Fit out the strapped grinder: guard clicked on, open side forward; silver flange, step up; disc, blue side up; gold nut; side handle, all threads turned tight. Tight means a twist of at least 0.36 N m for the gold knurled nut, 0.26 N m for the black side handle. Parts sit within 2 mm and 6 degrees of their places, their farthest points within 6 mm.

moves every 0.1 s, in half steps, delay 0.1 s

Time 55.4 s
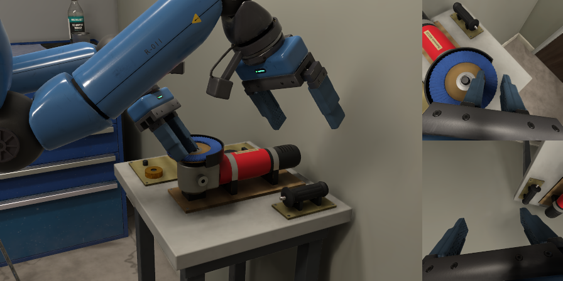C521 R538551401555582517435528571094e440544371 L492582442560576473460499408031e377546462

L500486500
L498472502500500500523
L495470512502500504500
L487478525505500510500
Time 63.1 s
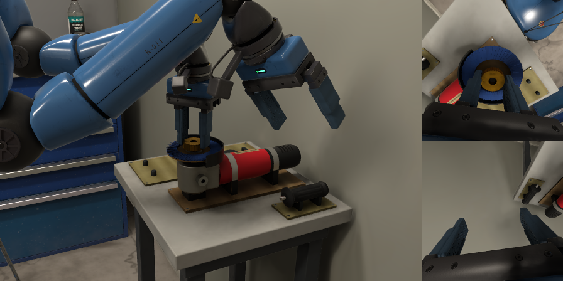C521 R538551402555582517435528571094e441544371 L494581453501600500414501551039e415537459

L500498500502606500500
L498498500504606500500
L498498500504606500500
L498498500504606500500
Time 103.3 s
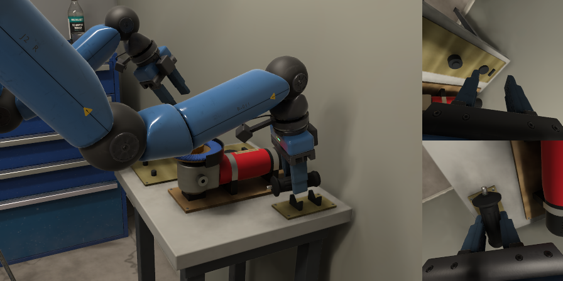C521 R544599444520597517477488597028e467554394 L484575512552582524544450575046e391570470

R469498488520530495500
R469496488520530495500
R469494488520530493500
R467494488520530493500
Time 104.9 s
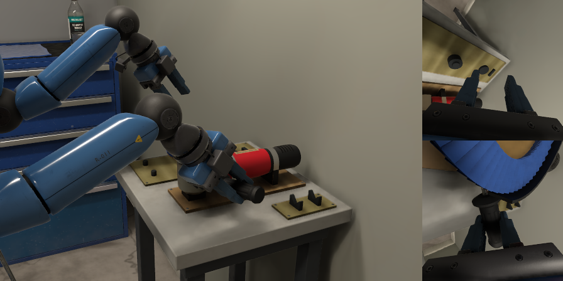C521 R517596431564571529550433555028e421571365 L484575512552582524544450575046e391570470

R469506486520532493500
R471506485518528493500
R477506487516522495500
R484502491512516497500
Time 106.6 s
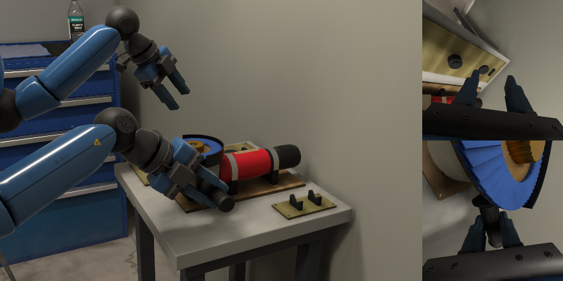C521 R507598431575563521557422527028e414571356 L484575512552582524544450574046e391570470

hold
R496500504496500508500
R496500504493500516500
R496502504489500523500
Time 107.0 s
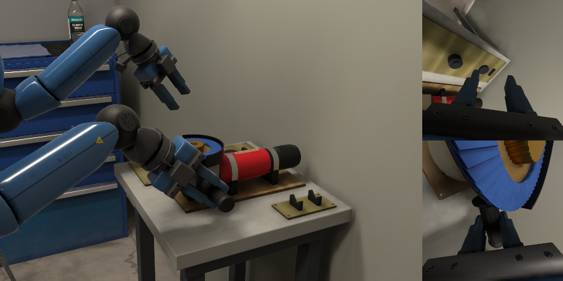C521 R507598431572566520560426529028e415571356 L484575512552582524544450574046e391570470

R496502504487500529500
R496502504486500531500
R494502504486500531500
R494502504488500531500
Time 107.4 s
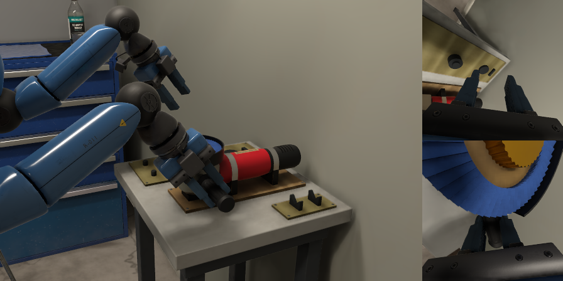C521 R506598431556582512574443535028e421571365 L484575512552582524544450574046e391570470

R494502504487500529500
R494500504489500525500
R496500504493500516500
R496500506496500508500
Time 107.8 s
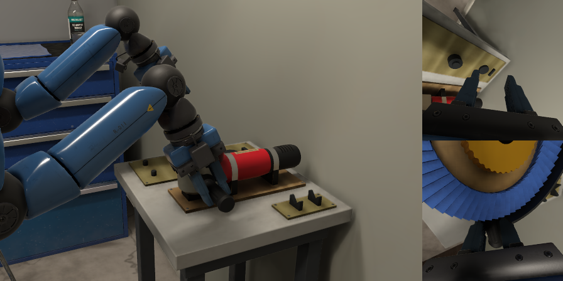C521 R506598430539592504584462540028e430571373 L484575512552582524544450574046e391570470

hold
hold
hold
R500498502
hold
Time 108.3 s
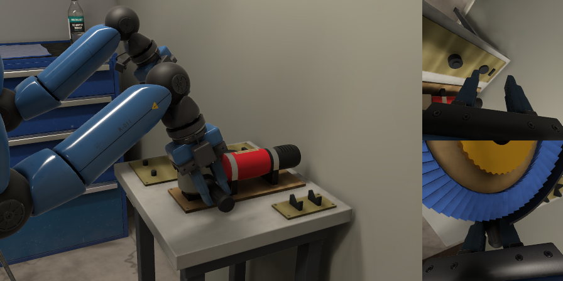C521 R506598430537593503584464540028e431570375 L484575512552582524544450574046e391570470

hold
hold
R500500500
hold
hold
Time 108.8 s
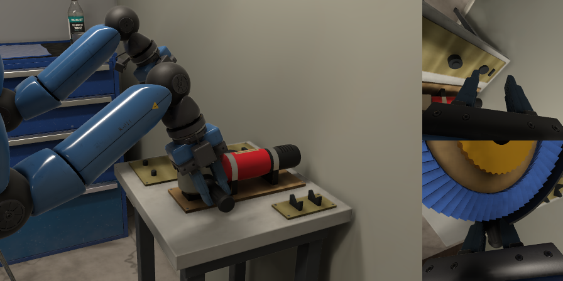C521 R506598430537593503584465540028e431570375 L484575512552582524544450575046e391570470

hold
R500500500500500500517
hold
hold
hold
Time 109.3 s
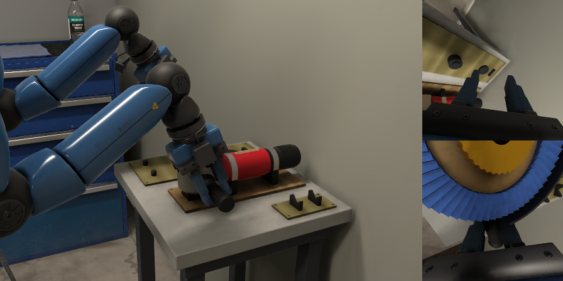C521 R506598430537593503584465540038e431570375 L484575512552582524544450575046e391570470

R500498500502500502500
R498498502508496504500
R496500504516494507500
R498502502525490511500
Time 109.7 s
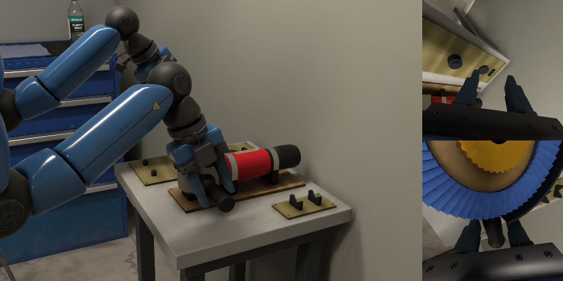C521 R506598431536593506584465540045e431571374 L484575512552582524544450575046e391570470

R500500500529488515500
R500500500531488514500
R500498500533488514500
R500498500531486514500
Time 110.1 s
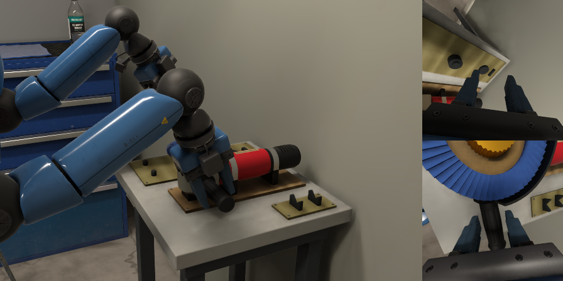C521 R506598431525593528585465540045e430571371 L484575512552582524544450575046e391570470

R500500500531486514500
R498500500531488514500
R498498498531488514500
R500498498531486514500
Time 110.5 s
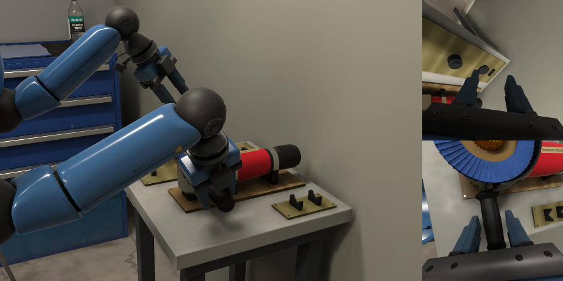C521 R506598431511585552585465540045e430571369 L484575512552582524544450575046e391570470

R500498500531486514500
R498498500531488514500
R500498500531488514500
R500496498531486514500
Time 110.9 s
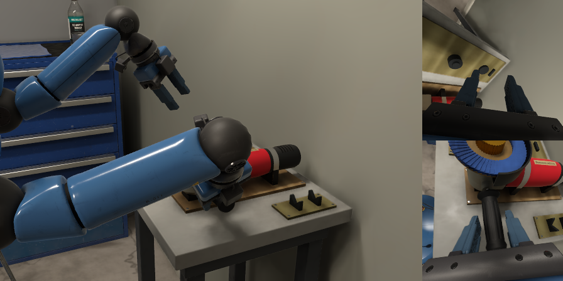C521 R505598431496570571585465540045e432571368 L484575512552582524544450575046e391570470

R500496498531486514500
R500498498531488514500
R500498496529488515500
R500496496529486515500
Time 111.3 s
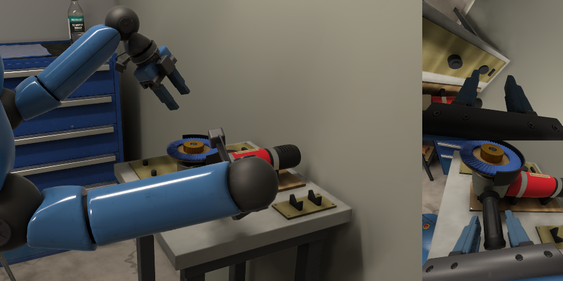C521 R505597431481550584585465540045e438570368 L484575512552582524544450575046e391570470

R500496496531486514500
R500498496531488514500
R502498496531488514500
R502496496529486515500
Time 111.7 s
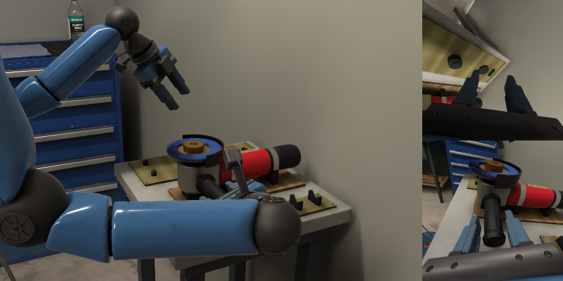C521 R506597430467526591584465540045e446568368 L484575512552582524544450575046e391570470

R502496494527488515500
R500498494523490511500
R500498496516494507500
hold
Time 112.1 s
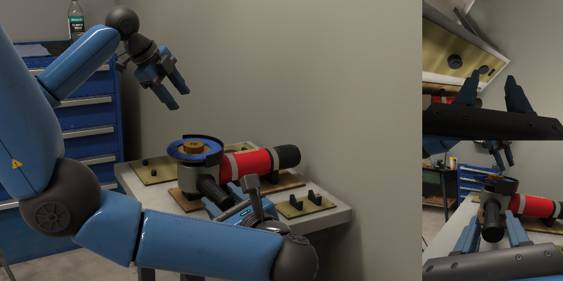C521 R506596428458503590584465541045e457564368 L484575512552582524544450575046e391570470

hold
hold
hold
hold
